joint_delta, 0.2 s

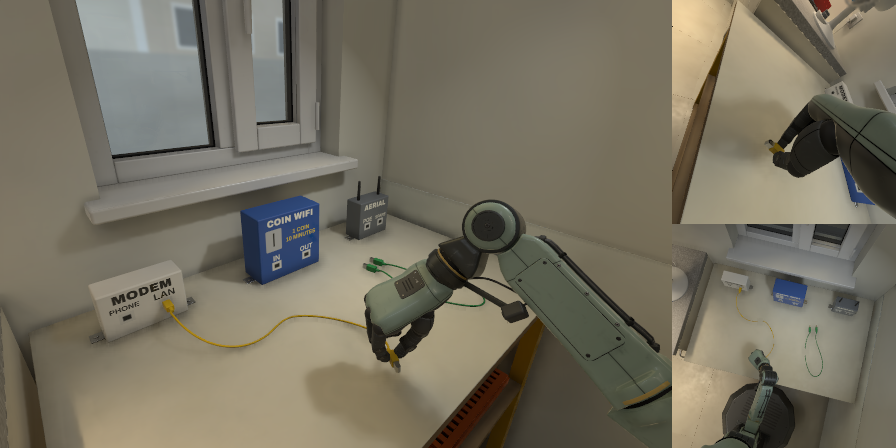R joints -4 -12 131 26 -92 -63, 416 115 51, 20 -12 -97, 35 94 -5, 0, tips 20 41 148, 22 67 150, 8 54 76, -13 52 68. Torso joints 643. Base. Camera 102 434 472, 77 -49 -40, -53 -85 3

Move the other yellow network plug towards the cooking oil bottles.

R464508491434549599499t503517495i502483494m500500500r500500500 B500500500
